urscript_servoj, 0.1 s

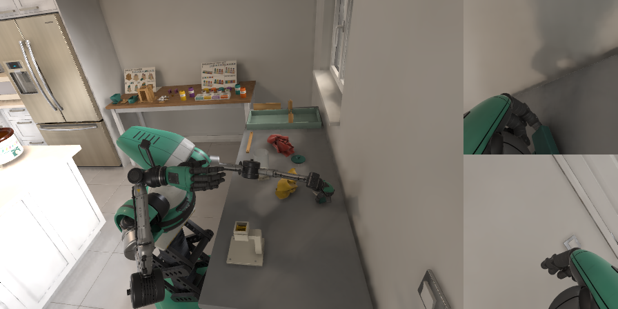R joints 101 42 -16 131 59 -97 115, 405 -115 536, 54 82 -20, 84 -50 21, 96, tips 15 -12 123, 21 106 124, 4 106 125, -13 107 122, -28 104 102. L joints 82 30 -51 51 19 -90 51, 695 404 22, -20 19 -96, -68 -74 0, 31, tips 15 -14 124, 15 -77 125, 6 -44 71, -10 -40 63, -21 -39 56. Torso joints 168. Base. Camera 786 -666 992, -41 74 -54, 90 41 -12
servoj([1.7635, 0.7274, -0.2778, 2.2794, 1.0340, -1.6892, 2.0077]) # right
rq_move(0) # right
set_thumb([0.015, -0.012, 0.123]) # right
set_index([0.021, 0.106, 0.124]) # right
set_middle([0.004, 0.106, 0.125]) # right
set_ring([-0.013, 0.107, 0.122]) # right
set_little([-0.028, 0.104, 0.102]) # right
servoj([1.4338, 0.5189, -0.8971, 0.8854, 0.3354, -1.5745, 0.8922]) # left
rq_move(172) # left
set_thumb([0.015, -0.014, 0.124]) # left
set_index([0.015, -0.077, 0.125]) # left
set_middle([0.006, -0.044, 0.071]) # left
set_ring([-0.010, -0.040, 0.063]) # left
set_little([-0.021, -0.039, 0.056]) # left
set_torso([0.168])
set_base([0.000, 0.000, 0.0000])

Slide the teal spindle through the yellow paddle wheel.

servoj([1.4714, 0.5214, -0.8857, 0.8961, 0.3370, -1.6144, 0.8637]) # left
rq_move(212) # left
set_thumb([0.017, -0.045, 0.117]) # left
set_index([0.018, -0.048, 0.117]) # left
set_middle([0.006, -0.044, 0.068]) # left
set_ring([-0.010, -0.040, 0.061]) # left
set_little([-0.020, -0.040, 0.055]) # left
